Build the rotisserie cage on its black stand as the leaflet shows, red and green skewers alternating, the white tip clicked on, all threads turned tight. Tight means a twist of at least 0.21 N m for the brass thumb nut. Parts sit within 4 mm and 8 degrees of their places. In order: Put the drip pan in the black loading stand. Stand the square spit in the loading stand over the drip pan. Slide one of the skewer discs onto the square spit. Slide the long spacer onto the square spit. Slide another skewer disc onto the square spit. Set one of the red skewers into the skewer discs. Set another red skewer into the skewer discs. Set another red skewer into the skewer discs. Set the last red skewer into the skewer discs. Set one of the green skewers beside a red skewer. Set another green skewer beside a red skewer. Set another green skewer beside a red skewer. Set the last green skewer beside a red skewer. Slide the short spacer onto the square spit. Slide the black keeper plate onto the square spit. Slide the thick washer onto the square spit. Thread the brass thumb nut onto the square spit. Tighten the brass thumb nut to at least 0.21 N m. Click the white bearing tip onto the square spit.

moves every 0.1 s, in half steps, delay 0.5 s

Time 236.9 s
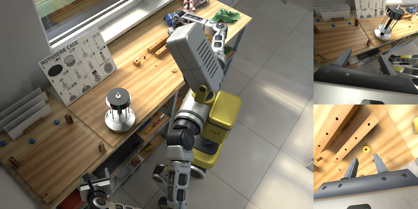C555 R549797590500600499594500535046e601729543 L454758344478557579596500527080e533754299

R500536498
R500554498
R500558500500500502500
R500550500
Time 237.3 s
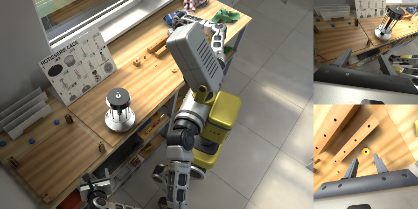C555 R549798590501600500594500535046e601729543 L454758344478557579596500527080e533754299

R500536500
R500526500
R500522500
R500512500
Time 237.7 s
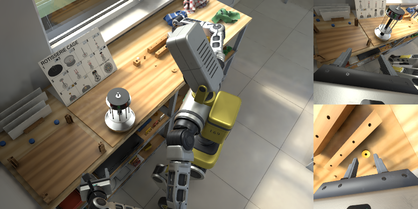C555 R549807590501600500594500535046e599731543 L454758344478557579596500527080e533754299

hold
hold
R500500500500500500460
R500500500500500500460
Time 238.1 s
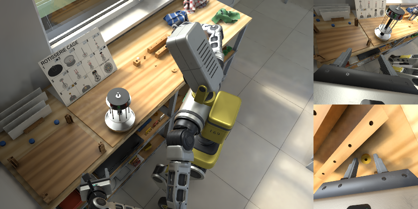C555 R549815590500600500594500535046e597733544 L454758344478557579596500527080e533754299

R500500500500500500460
R500500500500500500490
R500500500500500500490
R500500500500500500490
hold
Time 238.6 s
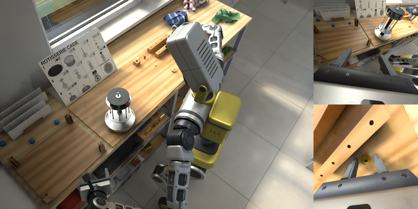C555 R549816590500600500594500535029e597733544 L454758344478557579596500527080e533754299

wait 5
R500476498
R496454493
R481446467
R463450438
R454452422
R452456416
R450460414
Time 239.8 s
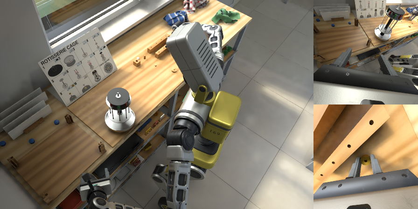C555 R549812590500600500594500535029e599732543 L454758344478557579596500527080e533754299

R450462412
R448460413
R448460415
R450460414e465486507 Le500500500
